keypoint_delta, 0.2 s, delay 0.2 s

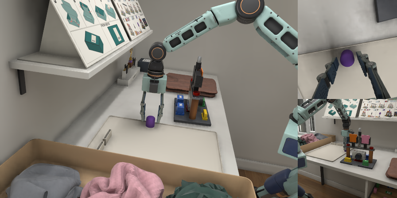R 51 480 962, 0 100 0, 100 0 -9, 53. Base. Camera 530, 3 38 92, 100 -9 0

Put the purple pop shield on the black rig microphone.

R500510500500499500500500500 B500500500
